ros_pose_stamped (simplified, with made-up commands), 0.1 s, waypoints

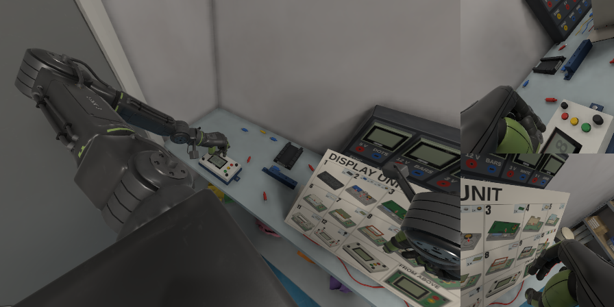R 403 -101 202, 0 0 -100, 76 -65 0, 19, tips 15 30 124, 24 64 125, 6 64 125, -10 41 66, -22 39 59. L 313 442 78, 24 -7 -97, -93 27 -25, 0, tips 21 -44 81, 18 -48 125, 6 -44 74, -10 -40 66, -23 -39 59. Base. Head 53 49. Camera 68 65 597, 39 53 -75, 80 -60 0
right_pose: {position: {x: 0.4035, y: -0.1007, z: 0.2023}, orientation: {x: -0.909, y: -0.418, z: -0.001, w: 0.002}}
right_gripper: {position: 0.0187}
right_thumb: {thumb_x: 0.0147, thumb_y: 0.0299, thumb_z: 0.1241}
right_index: {index_x: 0.0240, index_y: 0.0637, index_z: 0.1255}
right_middle: {middle_x: 0.0065, middle_y: 0.0636, middle_z: 0.1255}
right_ring: {ring_x: -0.0099, ring_y: 0.0405, ring_z: 0.0660}
right_little: {little_x: -0.0215, little_y: 0.0390, little_z: 0.0595}
left_pose: {position: {x: 0.3130, y: 0.4425, z: 0.0775}, orientation: {x: -0.597, y: 0.792, z: -0.102, w: 0.076}}
left_gripper: {position: 0.0000}
left_thumb: {thumb_x: 0.0211, thumb_y: -0.0438, thumb_z: 0.0806}
left_index: {index_x: 0.0176, index_y: -0.0477, index_z: 0.1245}
left_middle: {middle_x: 0.0060, middle_y: -0.0437, middle_z: 0.0745}
left_ring: {ring_x: -0.0096, ring_y: -0.0399, ring_z: 0.0663}
left_little: {little_x: -0.0226, little_y: -0.0390, little_z: 0.0594}
base: {forward: 0.0000, left: 0.0000, turn_left: 0.000}
head: {pan: 0.931, tilt: 0.849}

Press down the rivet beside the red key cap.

right_pose: {position: {x: 0.4041, y: -0.1003, z: 0.2020}, orientation: {x: -0.911, y: -0.412, z: 0.000, w: 0.002}}
right_gripper: {position: 0.0173}
right_thumb: {thumb_x: 0.0145, thumb_y: 0.0300, thumb_z: 0.1241}
right_index: {index_x: 0.0239, index_y: 0.0639, index_z: 0.1255}
right_middle: {middle_x: 0.0064, middle_y: 0.0627, middle_z: 0.1255}
right_ring: {ring_x: -0.0099, ring_y: 0.0404, ring_z: 0.0659}
right_little: {little_x: -0.0213, little_y: 0.0389, little_z: 0.0586}
left_pose: {position: {x: 0.3166, y: 0.4341, z: 0.0764}, orientation: {x: -0.598, y: 0.792, z: -0.102, w: 0.074}}
left_thumb: {thumb_x: 0.0216, thumb_y: -0.0438, thumb_z: 0.0816}
left_index: {index_x: 0.0171, index_y: -0.0485, index_z: 0.1243}
left_middle: {middle_x: 0.0061, middle_y: -0.0433, middle_z: 0.0750}
left_ring: {ring_x: -0.0097, ring_y: -0.0395, ring_z: 0.0666}
left_little: {little_x: -0.0225, little_y: -0.0386, little_z: 0.0599}
base: {forward: 0.0000, left: -0.0001, turn_left: 0.000}
head: {pan: 0.915, tilt: 0.847}
